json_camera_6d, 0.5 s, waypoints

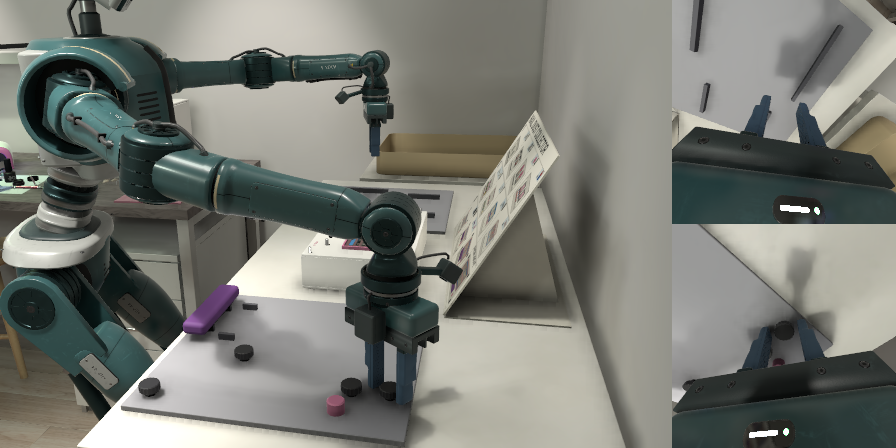R 66 197 775, 2 95 32, 66 23 -71, 37. L 96 -186 1579, 1 95 32, -4 -32 95, 37. Base. Camera 462, -2 -95 -32
{"right": {"position": [0.066, 0.197, 0.775], "rotation": [0.748, -0.227, 0.624, 0.664, 0.227, -0.713], "gripper": 0.037}, "left": {"position": [0.096, -0.186, 1.579], "rotation": [-0.999, 0.025, -0.034, -0.041, -0.315, 0.948], "gripper": 0.037}, "base": [0.000, 0.000, 0.000]}

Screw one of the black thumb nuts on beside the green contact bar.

{"right": {"position": [0.066, 0.196, 0.775], "rotation": [0.747, -0.228, 0.624, 0.664, 0.226, -0.712], "gripper": 0.000}, "left": {"position": [0.096, -0.185, 1.579], "rotation": [-0.999, 0.024, -0.033, -0.039, -0.316, 0.948], "gripper": 0.037}, "base": [0.000, 0.000, 0.000]}
